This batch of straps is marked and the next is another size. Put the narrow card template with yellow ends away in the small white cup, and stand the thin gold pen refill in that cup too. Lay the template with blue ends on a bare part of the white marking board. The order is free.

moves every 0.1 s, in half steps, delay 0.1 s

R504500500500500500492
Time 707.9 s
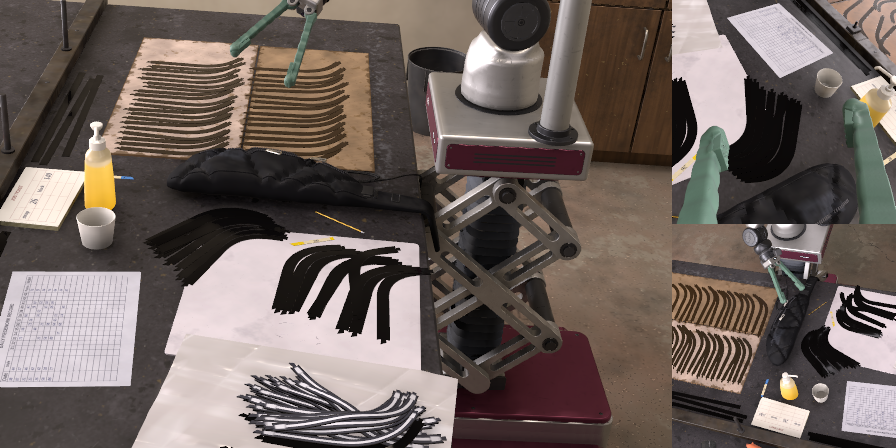C532 R478700687453562437412471537096e559585723

R509512491503506494500
R518532473505516486484
R525548462508524481500
R530556458510526477491
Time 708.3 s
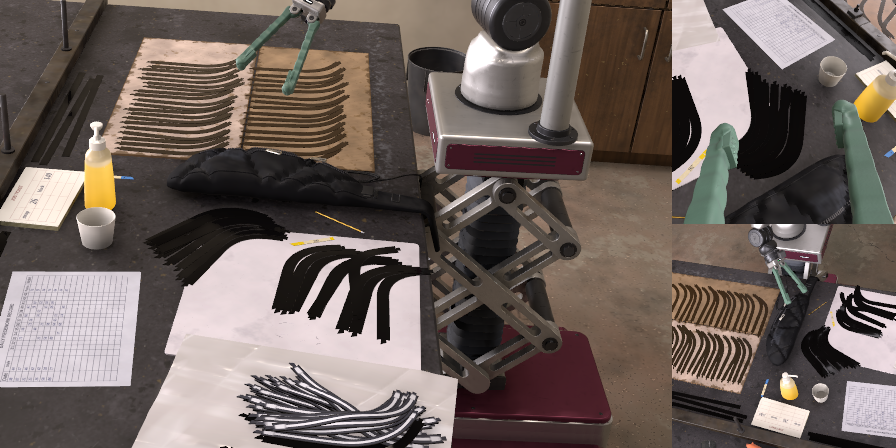C532 R480706682452568444414477546080e559585719

R532558459512528477500
R532558459512528477491
R534560459510528477500
R531562461510528477492
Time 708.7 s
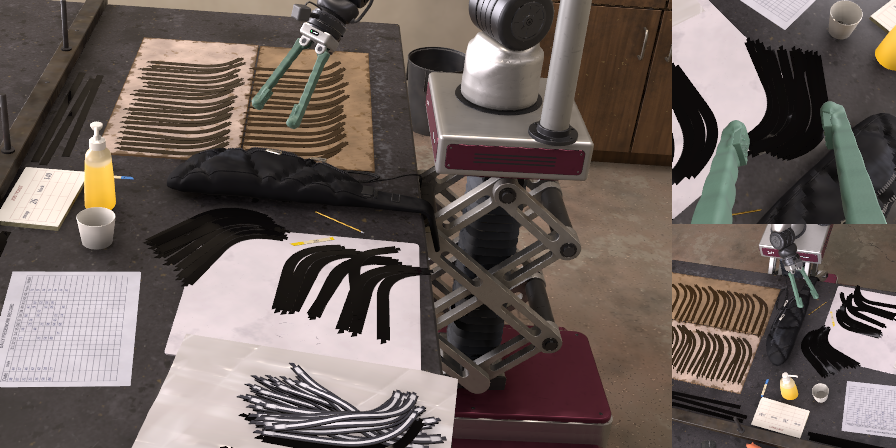C532 R487719673456580460422488562062e557588708

R531562461512526477500
R534564459512526477491
R533566461510528477500
R533564465510528477500
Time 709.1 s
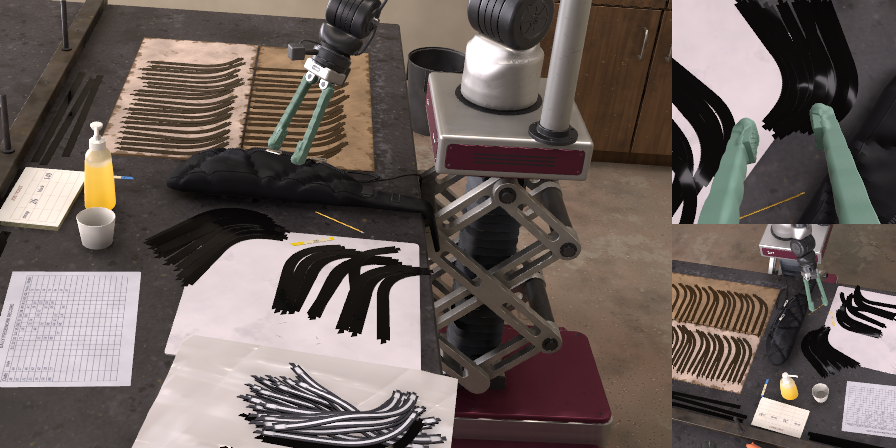C532 R492733665465590475435496576045e553594694

R531568467510528475500
R529568468510526477500
R524568474510526477500e413564489
R524568476510526477500e399570505
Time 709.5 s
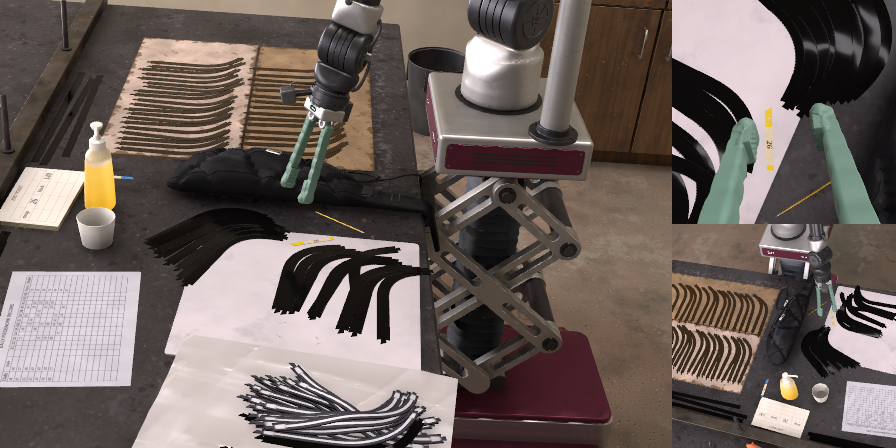C532 R498748658479597489452500588045e544603684

R517564483508522481500
R513556491505518486500
R510538497503510492500
hold
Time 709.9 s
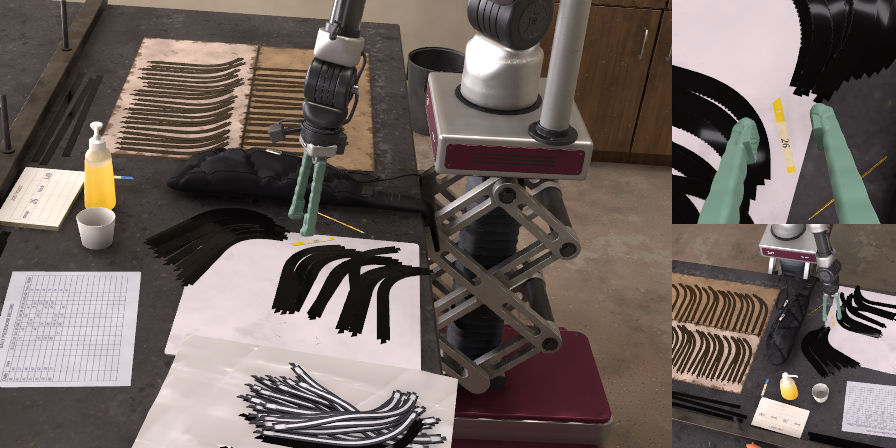C532 R500760656489599496464500593045e533613682

R504502500
hold
hold
hold
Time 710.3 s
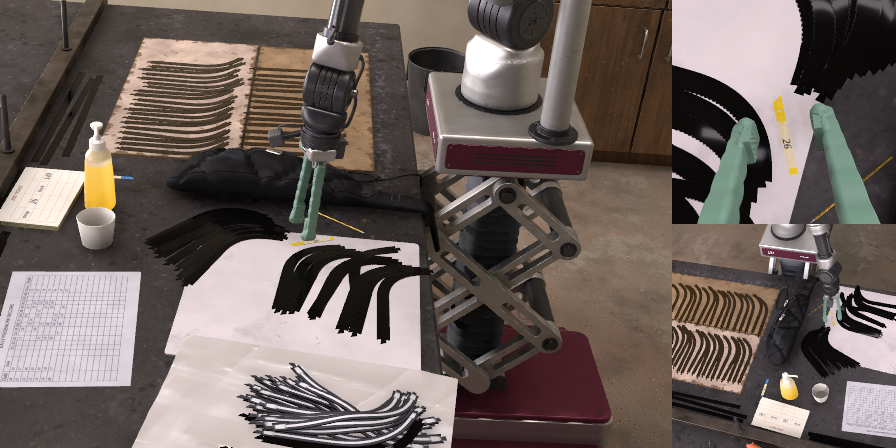C532 R500760656489599495464500593045e533613682

hold
R506498501
hold
hold
R504500500500500500464
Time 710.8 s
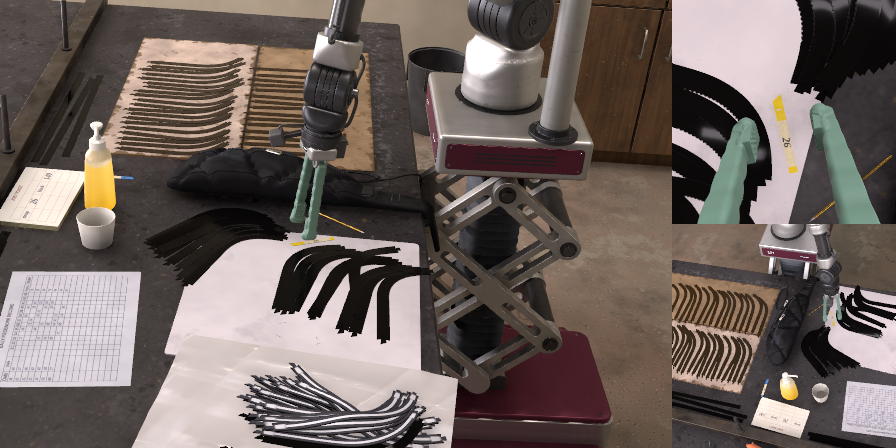C532 R500760656489599495464500593045e533613682

R502502500
R502506500
R504510498
R504512496502500502500
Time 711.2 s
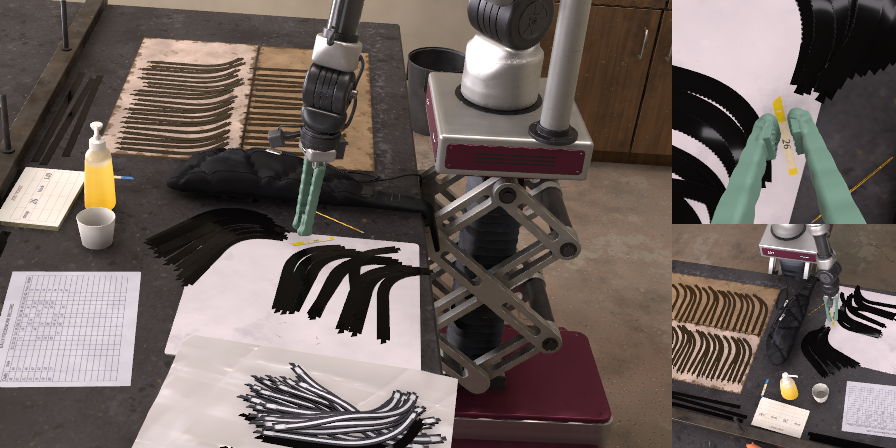C532 R500761656489599495464500593008e533614681

R504512496
R504512496
R502510498500498500500
R502510498
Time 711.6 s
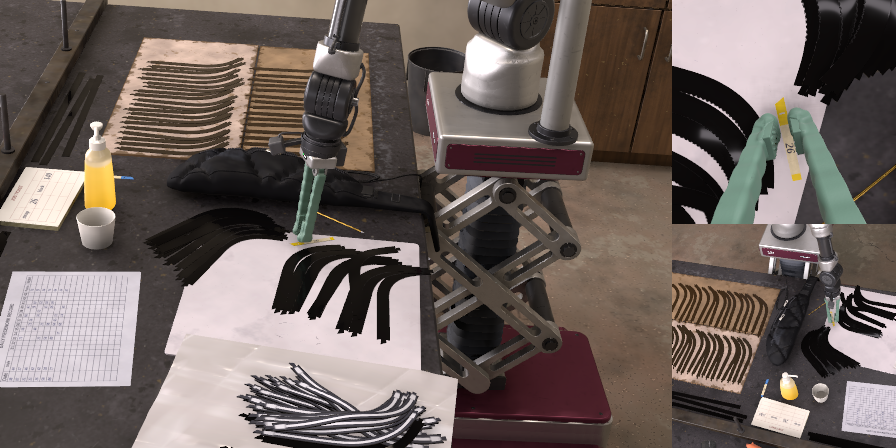C532 R500764655489599496463500593008e533616678

R504510498
R504510500
R504510500
R504508500
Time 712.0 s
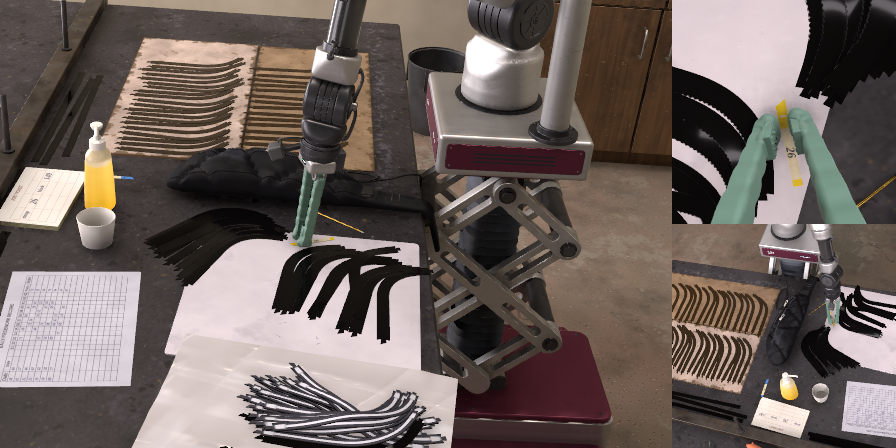C532 R500766655489599496463500593008e532618677

R504498500
hold
hold
hold
hold
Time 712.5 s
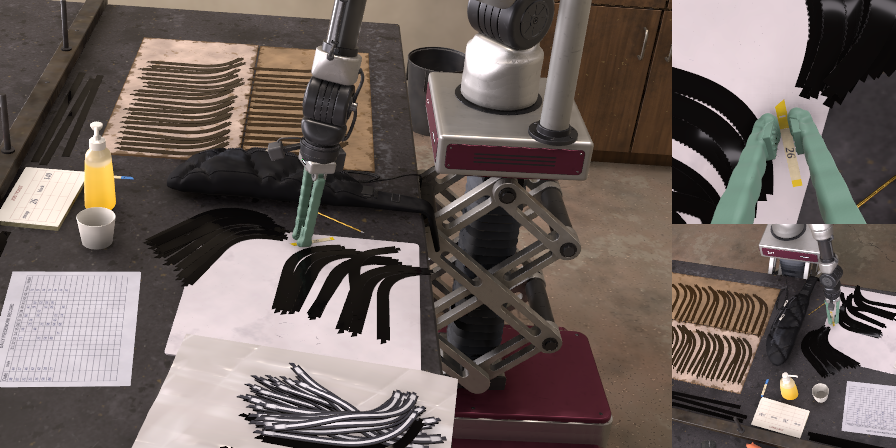C532 R500766655489599496463500593008e532618677

hold
R502506500
R504510500500500502492
R504510500
R502510502502500500500
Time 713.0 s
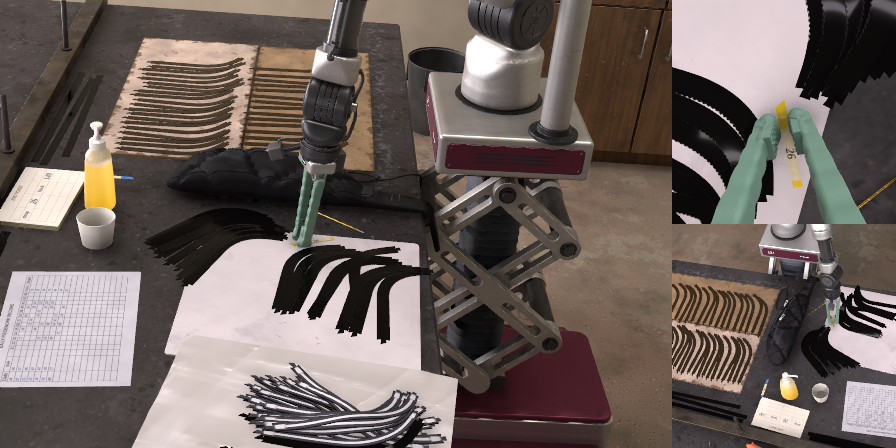C532 R500766654488599495463500593000e533618676

hold
hold
R502506502
R502504502
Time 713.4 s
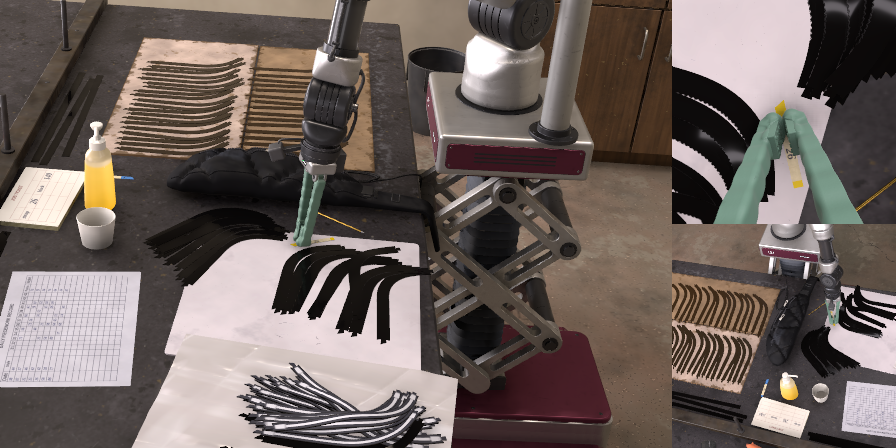C532 R500766654489599496463500593000e532618677

R502500502
R504492502
R504482500
R504470500
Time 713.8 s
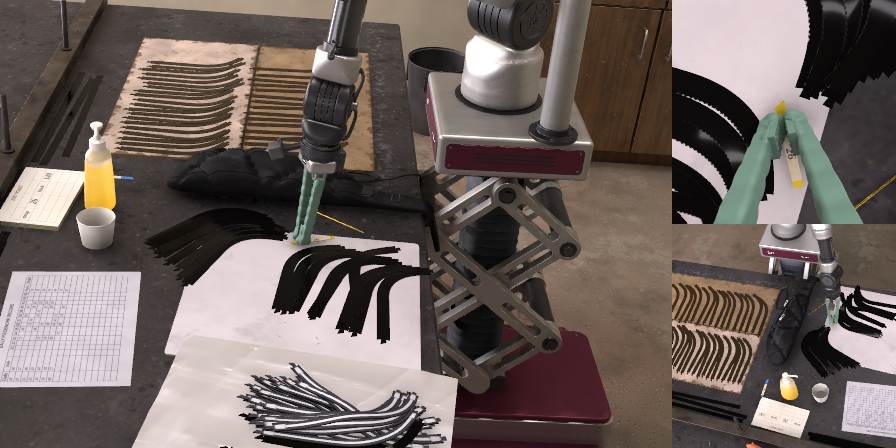C532 R500764654488599496463500593000e533616678

R504462500
R504460500
R506476501
hold
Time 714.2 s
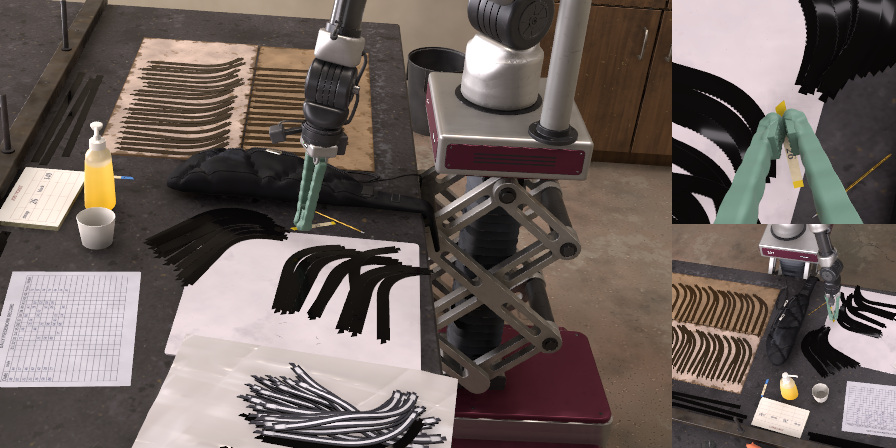C532 R500756655488599496463499593000e535611683

hold
hold
hold
R480480498497500506500
R454462496495500512500
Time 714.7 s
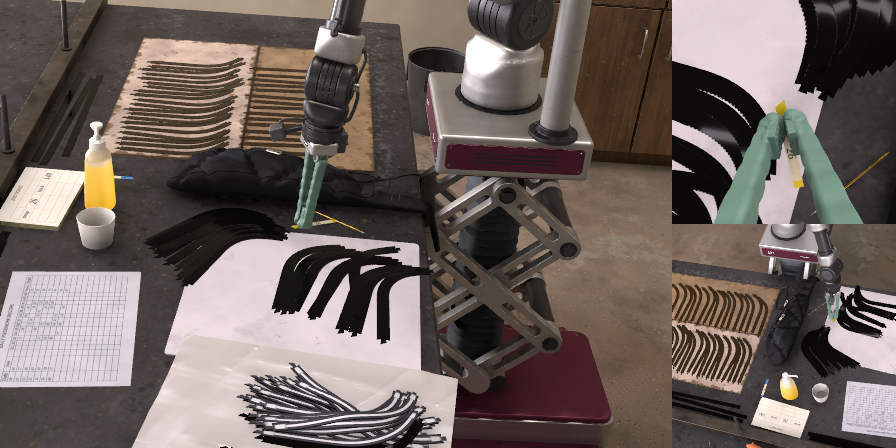C532 R499756654488599496463499593000e535610684

R432452494490500521500
R414452491487498531500
R405454488487498535500
R401460490487500535500
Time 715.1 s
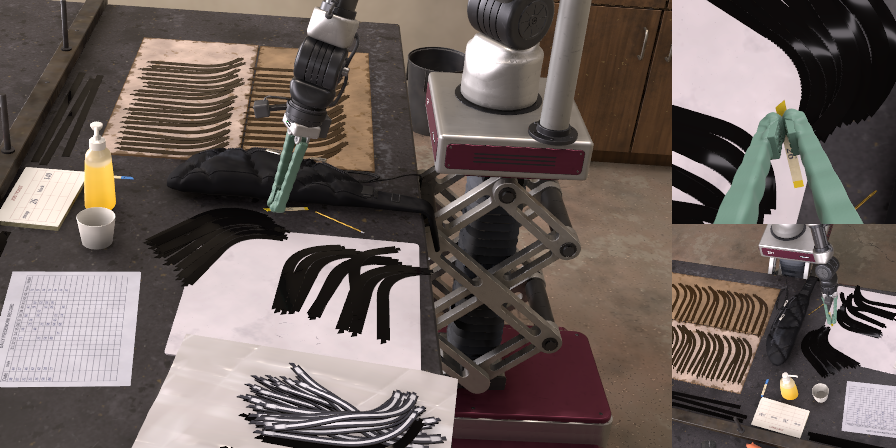C532 R482746653471595488462501593000e541606682

R399466489487500535500
R395468487487498537500e498552432
R393472487487498539500e486566433
R393476489487500539500
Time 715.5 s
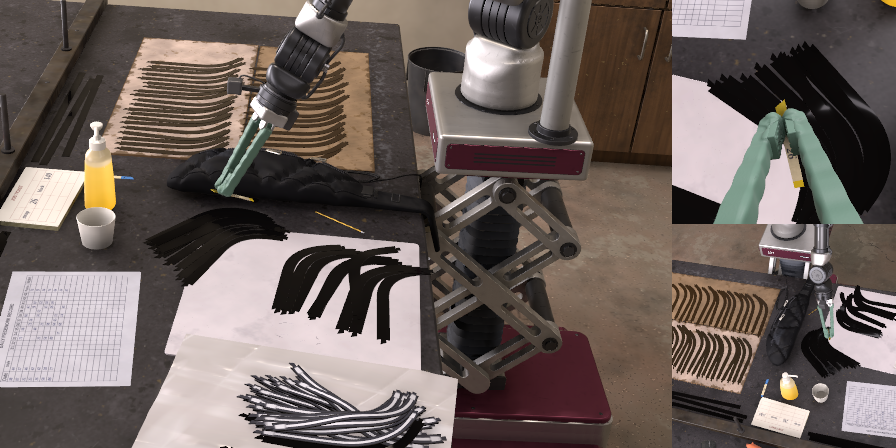C532 R459739650450584478462501592000e546613669

R391480489487500539500
R395486487487498537500
R395490487487498537500
R399492489485500535500
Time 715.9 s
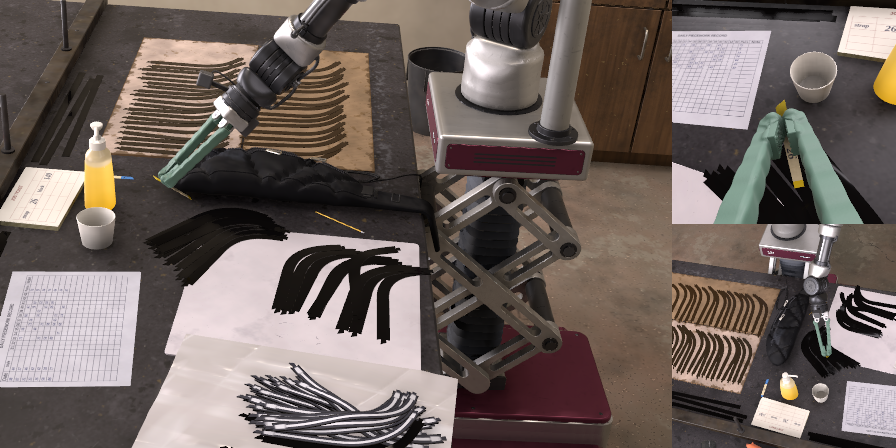C532 R435736648430565470461500592000e542629657

R412494491487500531500
R426496494490500527500e463622465
R440496493492498521500e482638452
R451498488495498516500e485630463
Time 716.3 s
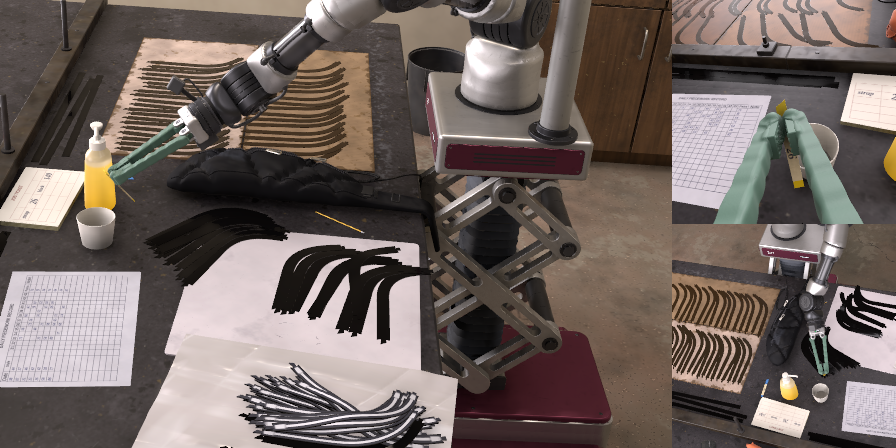C532 R418735647420549466462500592000e537643652

R469500491e481594484
R490500497498500504500
hold
hold
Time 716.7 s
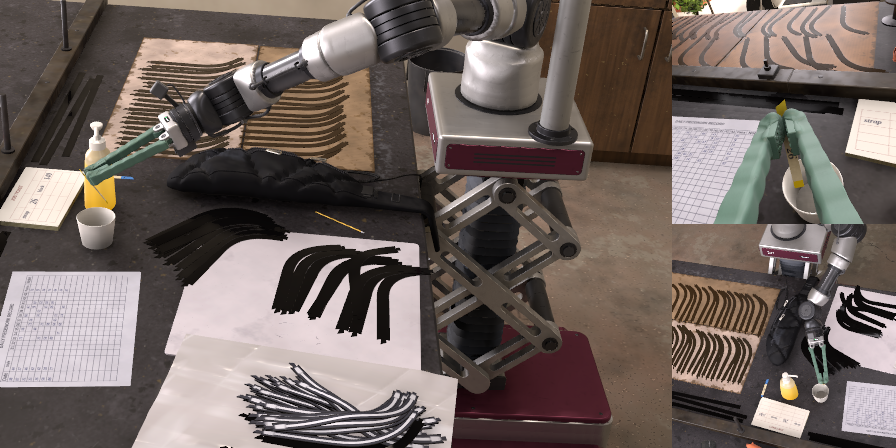C532 R410735646417542464461500592000e539659645

R500502500
R490516501502496498500
R482530502503490494500
R485546507503486492500
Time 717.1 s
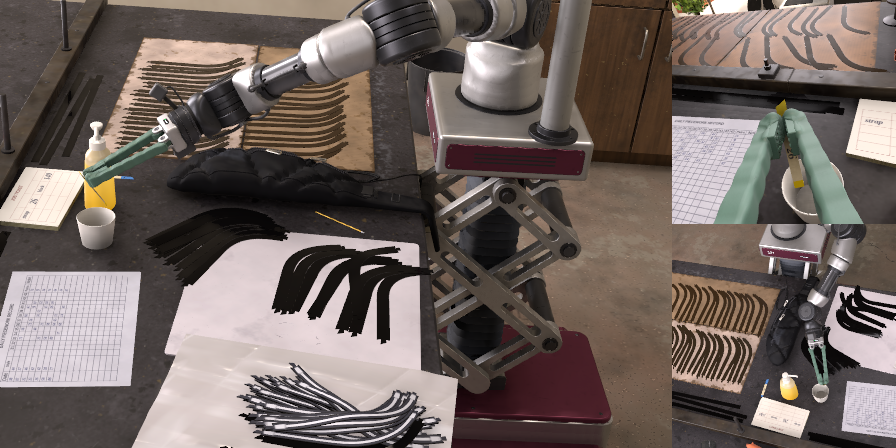C532 R408738646418543463459500591000e535661648

R499556508503486494500
R509554509502490496500e458558527
R511544507
R512534505
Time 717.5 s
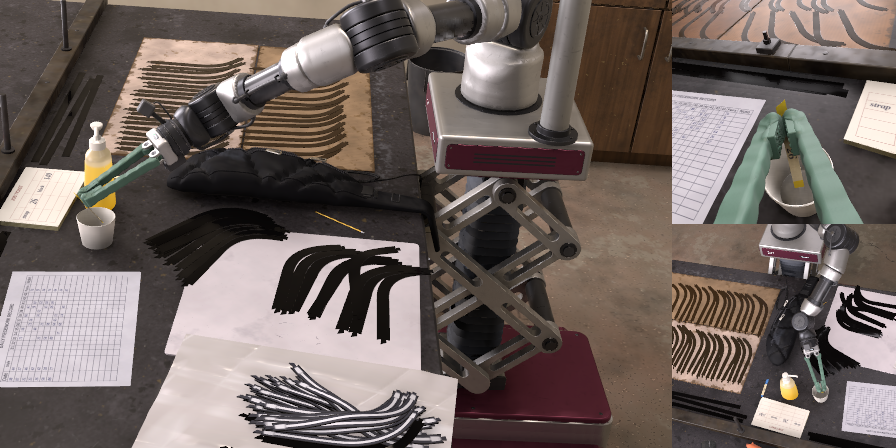C532 R407749648423547457451500587000e529668651

R510522503
R508512503
R504502500500500500510
R502498500500500500506
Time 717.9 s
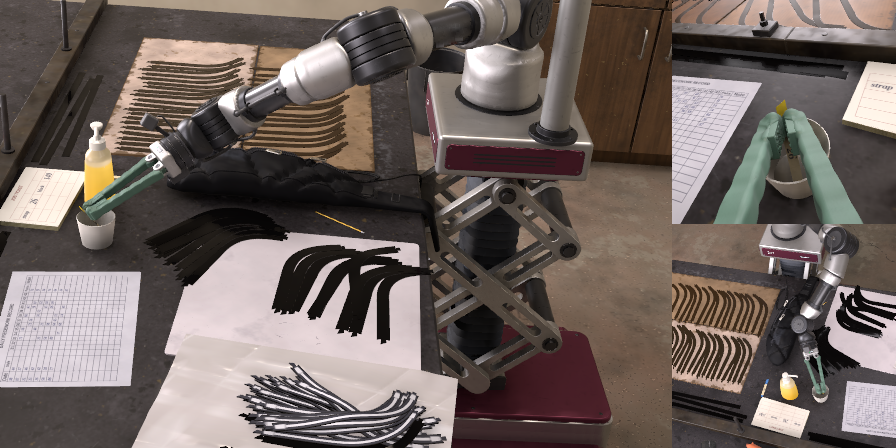C532 R408753648423547457451500587000e529671650

hold
hold
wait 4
R504496498
hold
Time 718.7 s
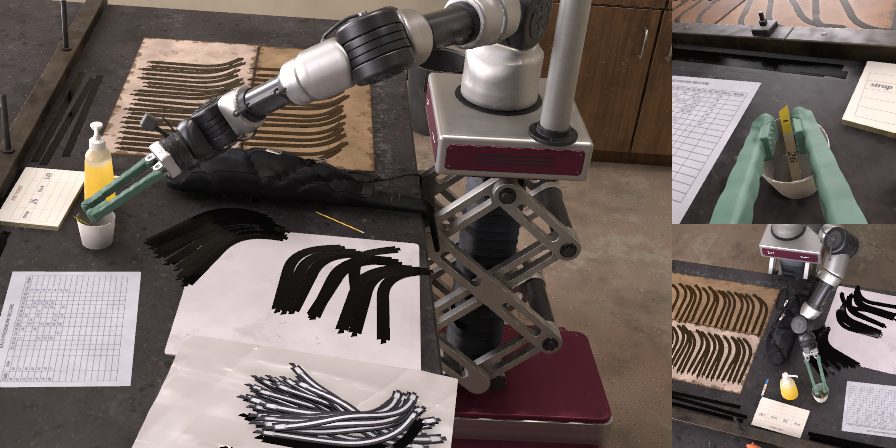C532 R408753648423547457451500587012e529670651

hold
hold
R517474511
R532450523
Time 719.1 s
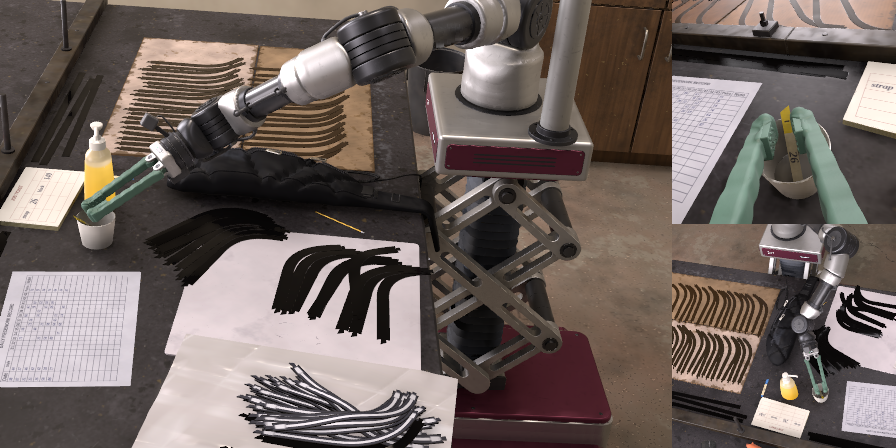C532 R409751649423547457451500587012e530668650

R547442536503506490500e505442506
R558452547506512478500e509426511
R566462556509516471500
R569474566509518467506
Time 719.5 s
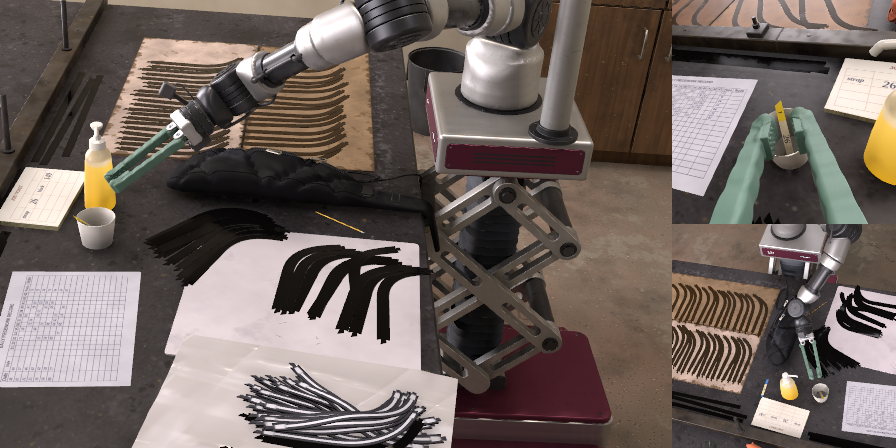C532 R421741658427558465458503591012e536649650

R562484574509516467500
R553494581509516465511e473434560
R529502589509518465500e452454572
R500506590509518465506e433476583
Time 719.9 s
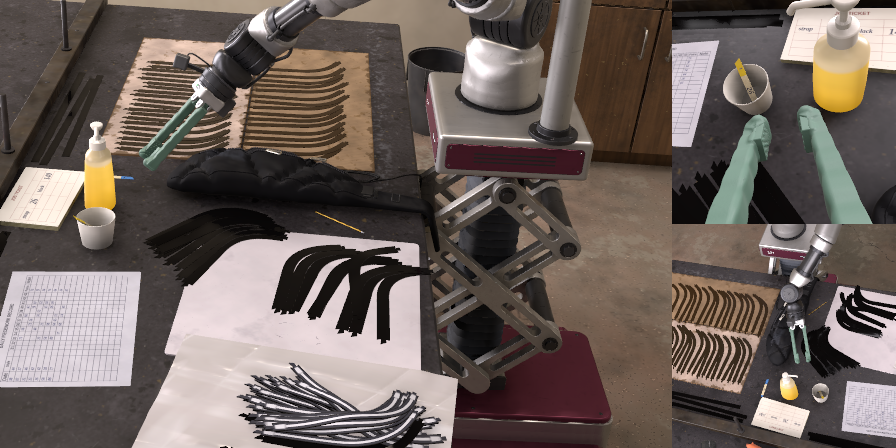C532 R431739675440577477471507596024e535632660

R475508584509516467500e423510574
R459510579509516469504e421548554
R450514572509516467500e417588537
R448522568509516467500e411616535
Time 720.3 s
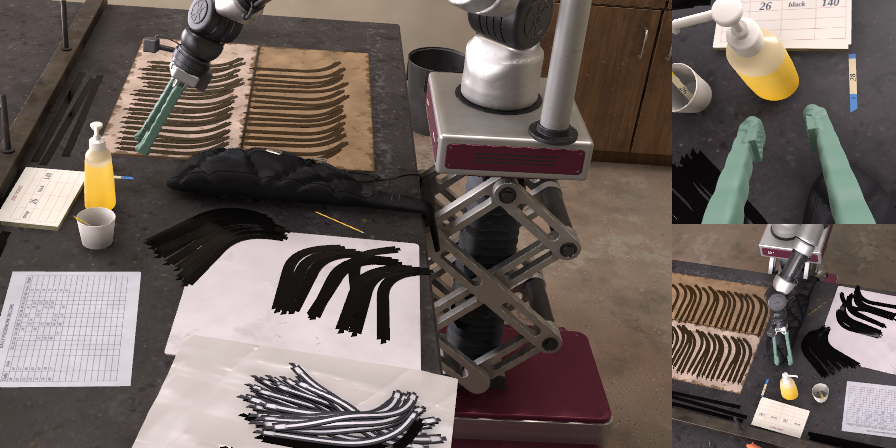C532 R422741692459590488484506599034e523635672

R453534562511516467500
R457544557511516469500
R468558545508514473500
R481566535506514476500
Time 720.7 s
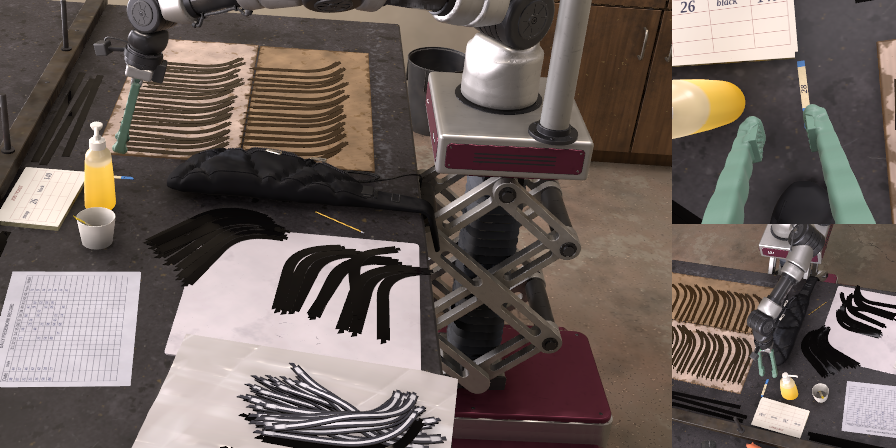C532 R411751705481598498497501600034e507658682

R494560520503508486500
R501550508
R502528502
hold
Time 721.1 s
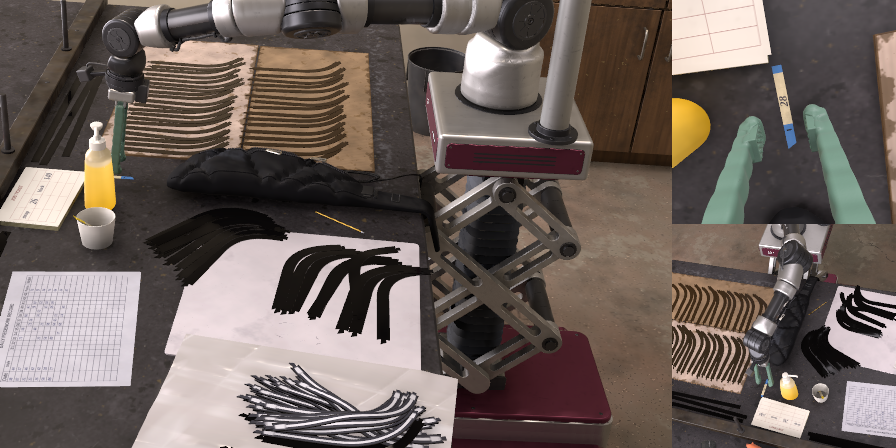C532 R410762708488599501501499600034e502669688

R504496500
hold
hold
hold
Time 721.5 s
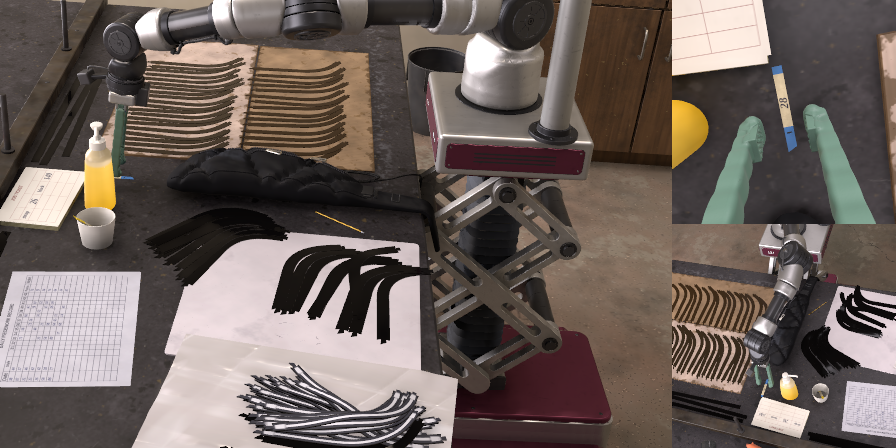C532 R409762707488599500501500600034e502669688

R504496502
R502494502
hold
R504496502
hold
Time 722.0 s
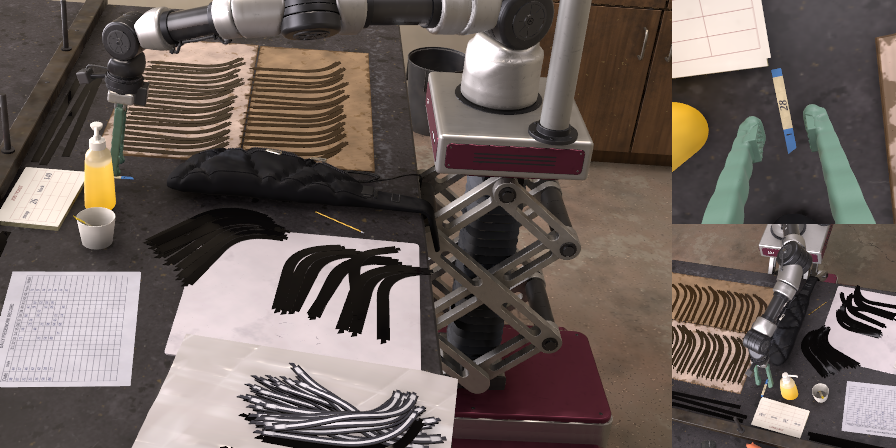C532 R409762708488599500501500600034e502669689

hold
R506498501500502500475
R506502501
R506506503
R506508503
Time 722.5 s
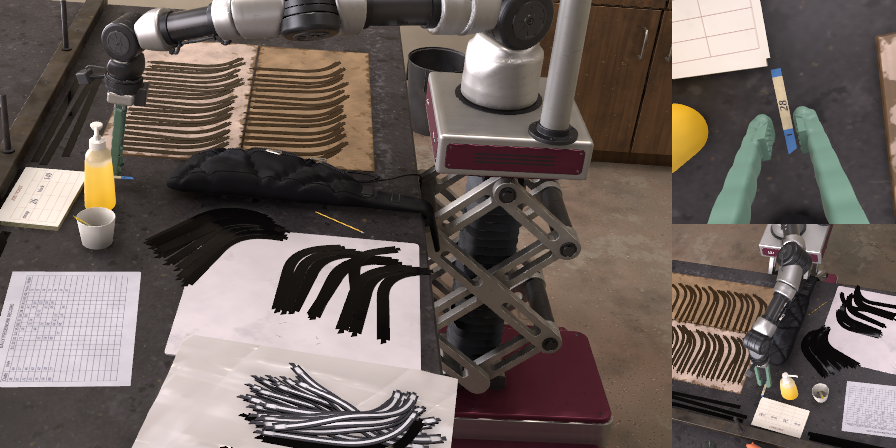C532 R409763708488599501502500600008e502670689

R506508501498502500500
R506508501
R506506503
R506504503
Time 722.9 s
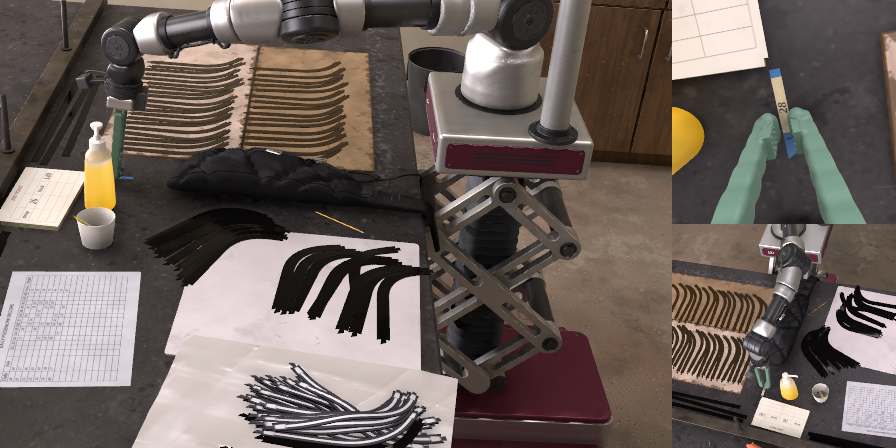C532 R409766708489599500503500600008e501672690

R506504501
R506504501
R506496501
hold
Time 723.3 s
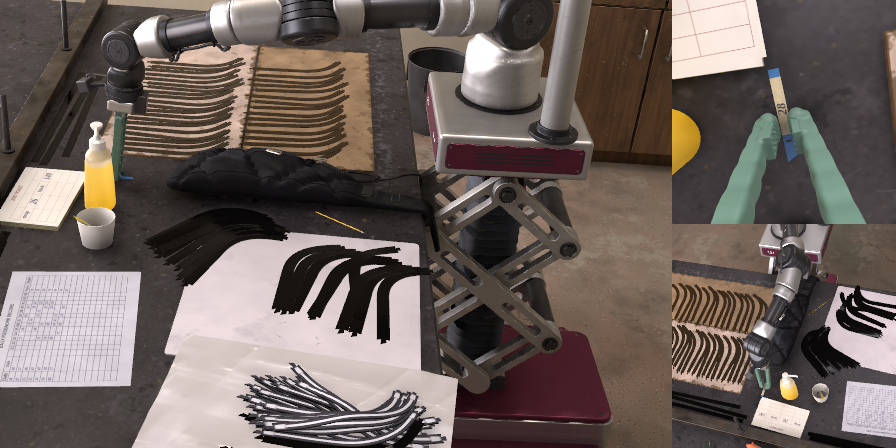C532 R409767708488599500503500600008e501672690

hold
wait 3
R506502503
R506506503500500502492
hold
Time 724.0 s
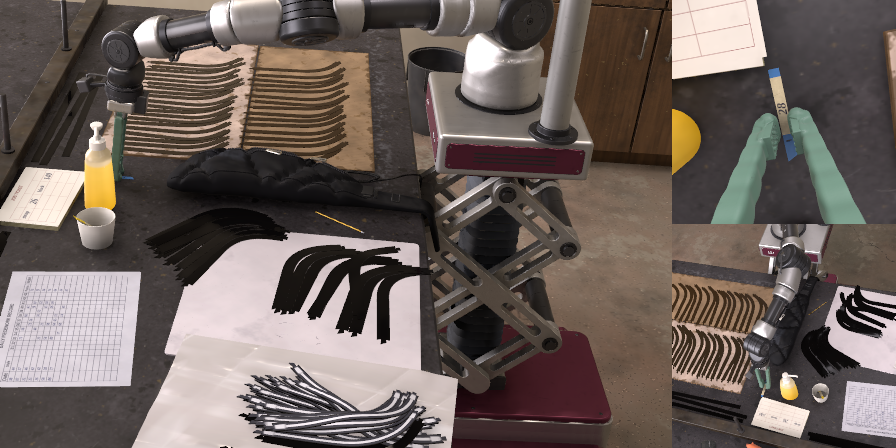C532 R409767708488599500503500600008e501672690

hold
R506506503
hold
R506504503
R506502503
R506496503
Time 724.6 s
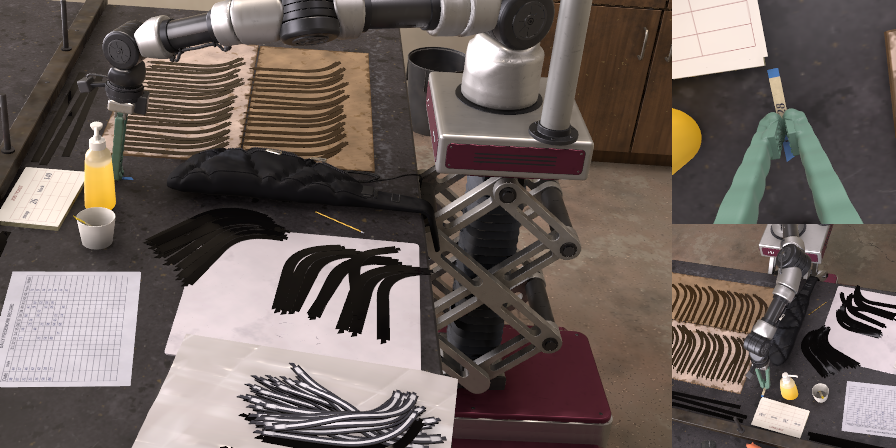C532 R409767708488599500503501600000e501672690

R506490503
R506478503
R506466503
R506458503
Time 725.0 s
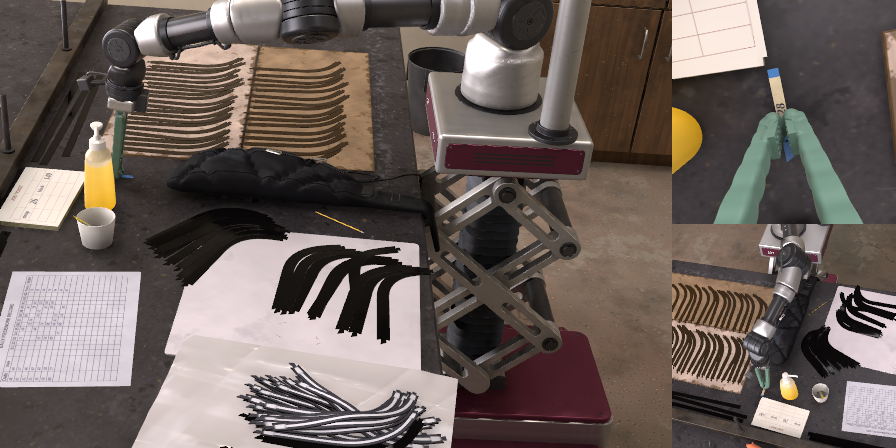C532 R409765708488599500503500600000e501670690

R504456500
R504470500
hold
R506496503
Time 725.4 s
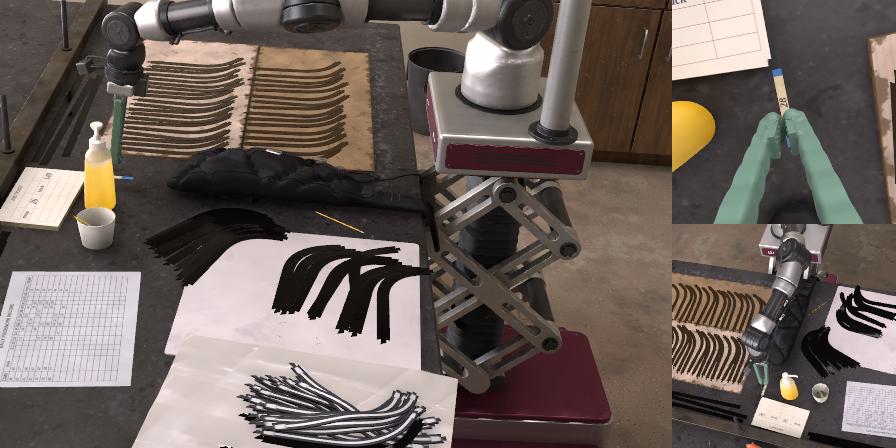C532 R409758708488599500502500600000e502666689

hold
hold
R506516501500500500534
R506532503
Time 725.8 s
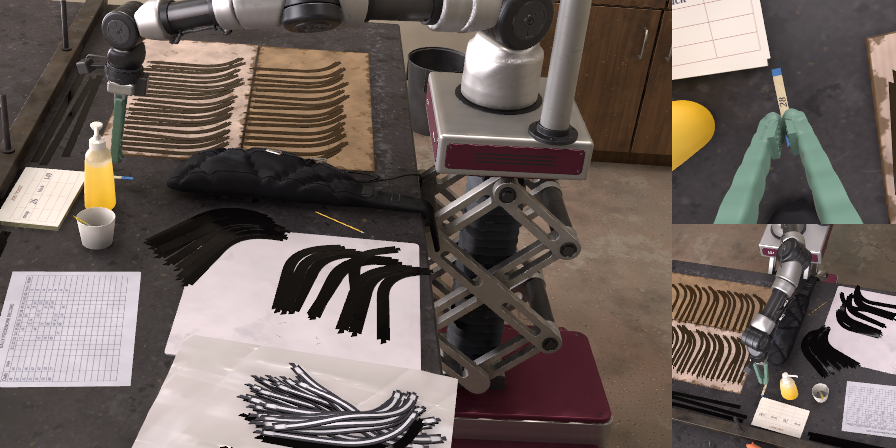C532 R409758708488599500502500600000e502667689

R506526503
R506506501500500502500
hold
hold
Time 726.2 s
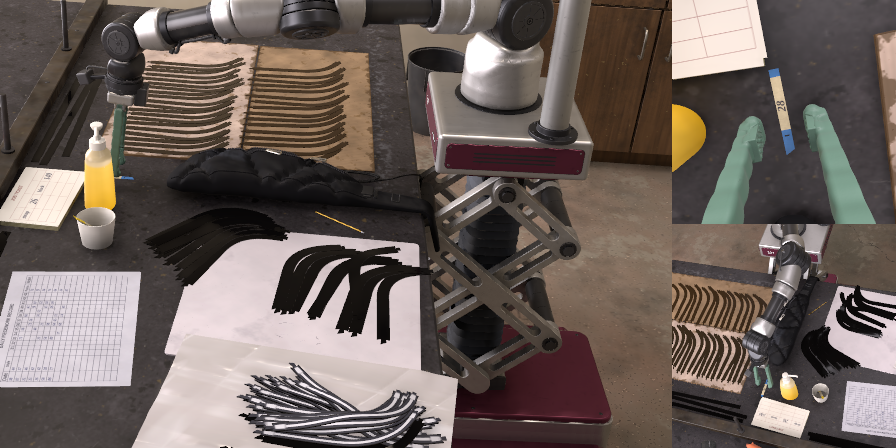C532 R409763708488599500503500600034e502668690

hold
hold
R506496501500500500475
R504500500
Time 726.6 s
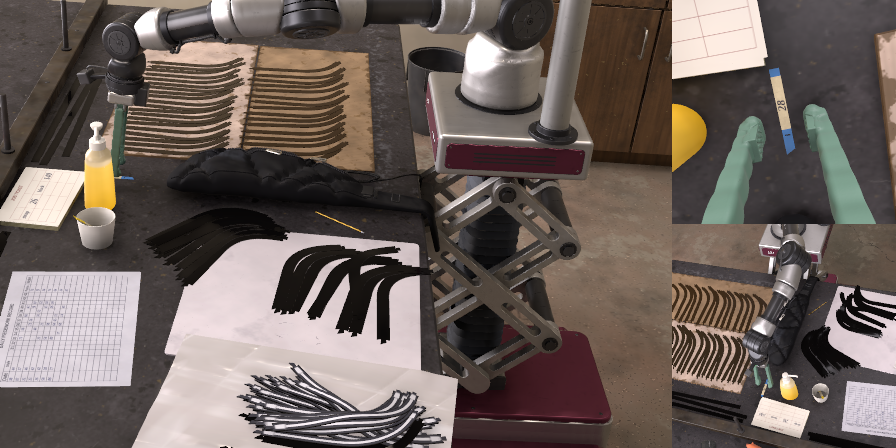C532 R409763708488599500503500600034e502669690

R504506500
R506508499500500502500
R506508501
R504506500
